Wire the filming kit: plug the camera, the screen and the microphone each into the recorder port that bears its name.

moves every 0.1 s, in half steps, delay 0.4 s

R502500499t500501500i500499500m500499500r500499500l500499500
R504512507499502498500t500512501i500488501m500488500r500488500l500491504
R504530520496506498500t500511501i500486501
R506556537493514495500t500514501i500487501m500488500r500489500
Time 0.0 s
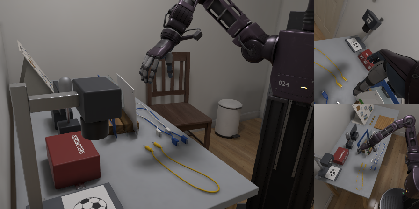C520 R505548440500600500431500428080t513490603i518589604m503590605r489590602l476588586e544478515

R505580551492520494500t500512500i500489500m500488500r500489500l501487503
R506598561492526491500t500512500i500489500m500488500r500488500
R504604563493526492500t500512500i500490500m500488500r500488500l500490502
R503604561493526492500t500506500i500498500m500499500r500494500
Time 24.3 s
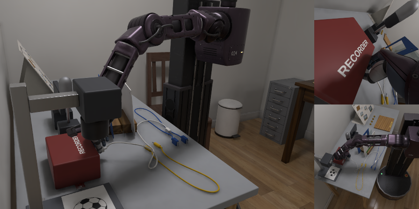C520 R460600417515598511451498587016t511527604i516555605m503555606r490548603l477550592e494514435

R499500498489498515500t502509497i501492498
R501500502481500530500t502507498m501495499
R502500506476502540500t502506499i501494499
R504498505476504540500t502506499m501496499
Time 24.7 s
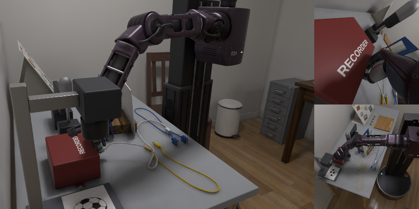C520 R460600417515598511451498587016t511527604i516555606m503556606r490548603l477550592e494513434

R504498505478502533500t503506499i500496499m500497499
R504498505483502526500t503506499
hold
hold
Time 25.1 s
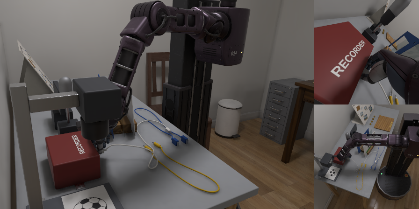C520 R460600418496600500452499588017t510525604i517555606m504555606r490548602l477550592e497505432

R500498500498500501500
Rt503506498
Ri500497499
Rt503512497i500495499m500497499
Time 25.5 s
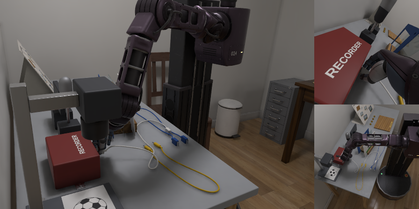C520 R460600418482598491454500589018t510524605i517554606m503554606r490547602l477550592e500501431

Rt504519493i500491497m500495498r500501500
Rt504524491i500488496m500494498
hold
Rm501493497r500499500
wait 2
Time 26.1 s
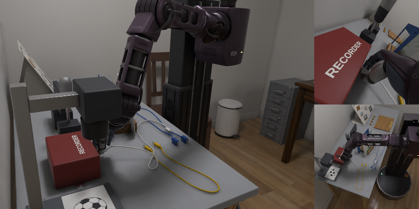C520 R460600418482598490454500589017t511525604i517554606m503554606r490548602l477550592e500501430

R496498498m500493498
R493498495
R492498494
R489498491
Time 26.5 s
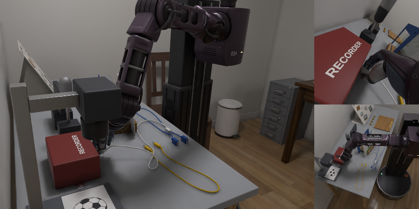C520 R460600418482598490454500589016t511526604i518554605m504555605r489548602l477550592e500501431

R489498488
R488498486t507522492m501492497r501497499
R487498485
R485498483t505521493i500486496
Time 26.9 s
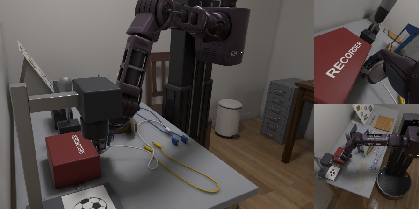C520 R460600418482598491454500589016t510526604i517554605m503555606r489548602l477550592e500501431

hold
hold
hold
R488498489
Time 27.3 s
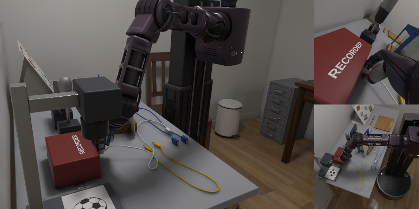C520 R459600417483598491454500589016t510527604i517555605m503555606r489548603l477550592e499503431

R489498494
R488498492
R485498489
R482498486
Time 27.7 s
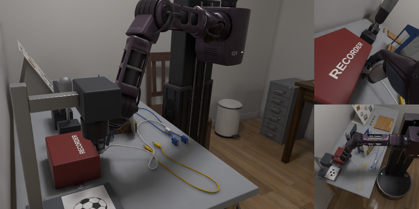C520 R459600417483598492454500589015t509527604i517555606m504556606r489549603l477550592e499503431

R480498486
hold
R484500488
hold
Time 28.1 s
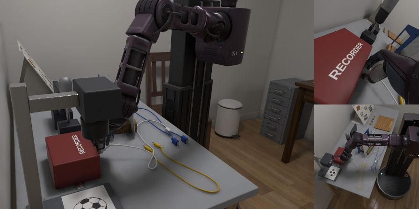C520 R459600417483598491454500589016t509527604i518554606m504556606r489549603l477550592e499503431

R484500488
Rt506522491i500486495m500490497l500498500
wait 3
R491500492
R499498498
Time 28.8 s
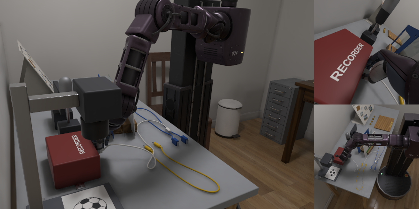C520 R458600417483598491454500589015t508526604i517554606m503555606r489549602l476548592e499503431

R503498503
R505498506
hold
hold
hold
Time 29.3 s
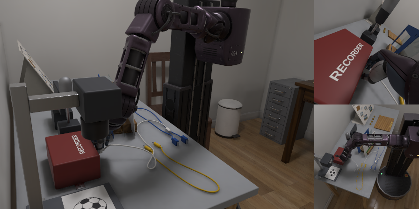C520 R458600417483598491454500589015t509526604i518553606m503555606r489548602l477548592e499502431

hold
R501498502r500498499
Rt504517495i499492497m500495498r500502500l500504500
R501496502t503503499i499501499m500502499r500508500l499507500
R501492502t502494500i500507500m500506500r500512500l500511500
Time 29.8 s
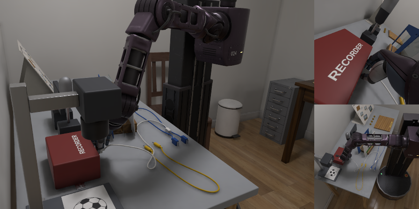C520 R459600417482598490453500588016t510525604i518553605m504554606r490547602l477548592e500501431

R505482503t502493500i500507500m500506500l499512500
R511472506t502492500i500507500m500505500r500509500l500509500
R518466511t501496500i500503500r500504500
R522464513t500499500m500501500l501502500
R516474510i500499500
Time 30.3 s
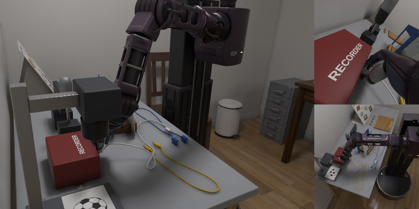C520 R459599417482598490454500589022t512523604i518557605m504557605r490555602l476556592e500500431

hold
hold
hold
hold
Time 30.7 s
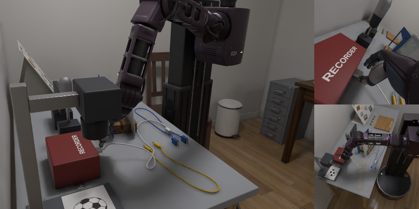C520 R462593419482598490454501589031t513517604i518561605m504561605r490561602l477563592e503494430

hold
R520488501501502502500t500503500i500499500m500499500r500498500l500497500
R541476501503502503500t501510498i500495499m500497499
R571468499503502503500t500504500i500498500m500498500
R594466500503504503500t501511498i500494499m500496499
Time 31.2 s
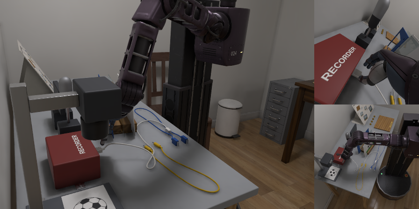C520 R462592419482598490454500589030t513518604i518560605m504561605r490561602l477563592e504492430

R608466498504504502500t500501500i500499500m500499500
R611468499504502502500t499496501i500501500e552466486
R609468500506500500500i500503501
R608466501504500499500
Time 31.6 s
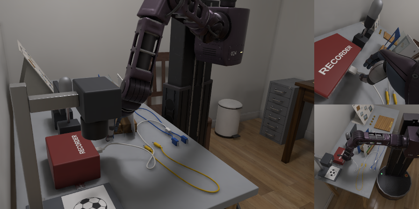C520 R468589419481598491454499589021t513524603i518557605m504559605r490559602l477561592e507488429

R606464500503498497500
R606460500502498496500t500499500
R605458498503498497500
R601456499503498497500
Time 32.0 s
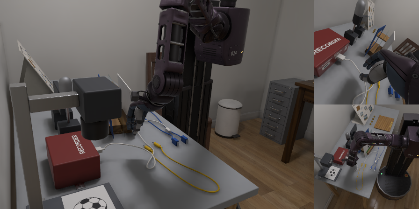C520 R489583419479598494456496590022t513523604i518557605m504558605r490559602l477560592e518481426

R584462498503498497500e522478507
R561468500502498496500e502486509
R538478501e492494507
R521486503
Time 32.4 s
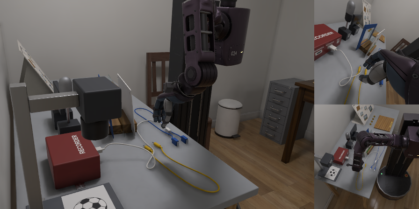C520 R509575419480598495454495589025t512521605i518558606m504558605r490559602l477560592e526474427

R510494502
hold
hold
R501500502
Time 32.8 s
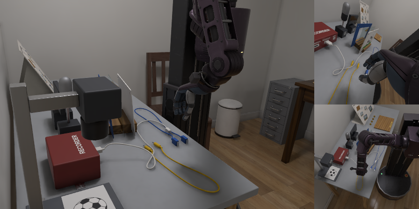C520 R522569418482598496453494588025t512521605i518558606m504558605r490559602l477560592e529470428

hold
B498502499
B491507494
B481515487
B471523480
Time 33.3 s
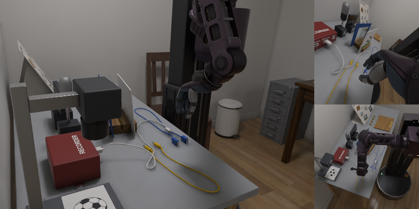C520 R523568418482598497453495588025t512521605i518558606m504558605r490559602l477560592e529470428

B462530474
B455536469
B450540465
B448543464
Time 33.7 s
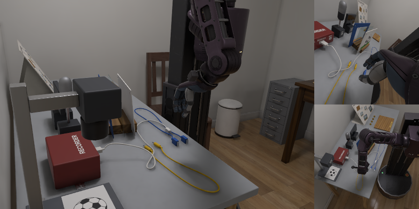C520 R520569425482598498455494589025t512521605i518558606m504558605r490559602l477560592e527470433

B447543463
B449542464
B452540466
B457536470
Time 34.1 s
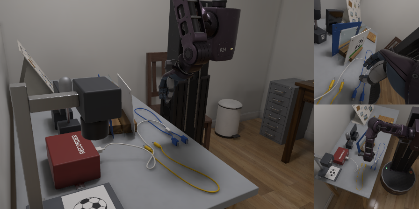C520 R509568454482598499463495593025t512521605i518558606m504558605r490559602l477560592e517469459

B463529475
B473521481
B482514487
hold
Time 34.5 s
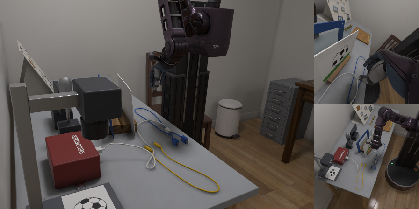C520 R500568487482598500473495596025t512521605i518558606m504558605r490559602l477560592e508470491

hold
hold
hold
hold
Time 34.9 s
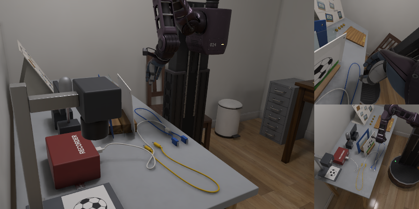C520 R496568503482598501478495597025t512521605i518558606m504558605r490559602l477560592e504470510

hold
hold
hold
hold
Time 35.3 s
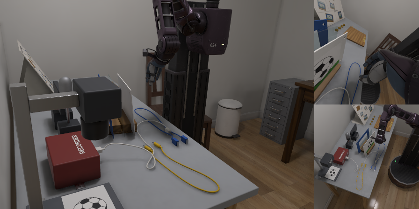C520 R496569502482598501478494597025t512521605i518558606m504558605r490559602l477560592e504470510

R500500500500496500500
R496500501501486502500
R489502496501472504500e502504496
R485506489504456507500e502508493
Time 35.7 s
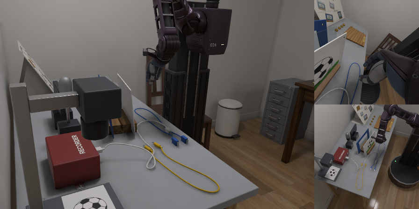C520 R496568502482598501478495597025t512521605i518558606m504558605r490559602l477560592e504470510

R483508480504440507500e502512490
R485510471505426509500e505514488
R493510458504416507500e506512489
R506512447502410506500e508514488
